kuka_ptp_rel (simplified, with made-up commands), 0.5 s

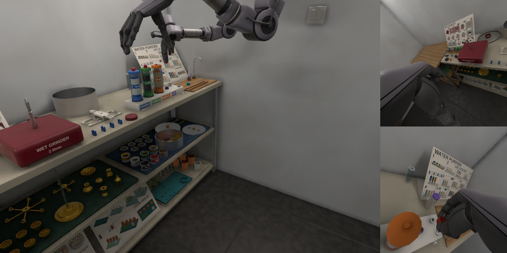R joints -7 6 102 -31 -100 95, 333 -414 1032, -1 0 -100, -15 -99 0, 11, tips 15 33 124, 22 61 126, 5 59 125, -12 43 56, -28 40 51. L joints 19 3 107 3 -89 1, 553 285 1184, 0 0 -100, -100 0 0, 96, tips 15 12 123, 26 -105 124, 5 -106 125, -16 -106 122, -40 -102 103. Torso joints 716. Base. Camera 672 936 1252, -30 -85 -42, -94 35 -3

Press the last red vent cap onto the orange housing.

R: PTP_REL {A1 8.27, A2 -5.42, A3 -5.89, A4 -5.64, A5 2.02, A6 -6.46}
R: GRIP(0.0)
